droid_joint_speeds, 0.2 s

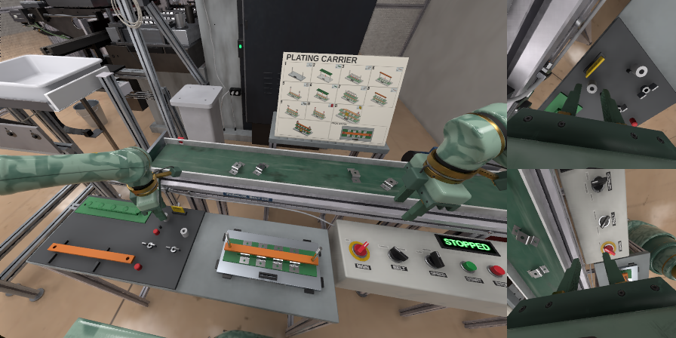R joints 89 62 -83 112 -130 112 103, 444 -303 994, 0 0 -100, -100 0 0, 41. L joints 86 68 -106 110 99 -80 9, 410 350 858, 0 0 -100, -86 -51 0, 36. Torso joints 337. Base. Head 9 46. Camera 146 13 1374, 69 11 -72, 16 -99 0

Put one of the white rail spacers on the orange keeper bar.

[0.00, 0.00, 0.00, 0.00, 0.00, 0.00, 0.00, 0.63, -0.17, -0.07, -0.02, -0.11, -0.17, 0.19, -0.05, 0.67, 0.000, 0.000, 0.000, 0.00, 0.00, 0.00]
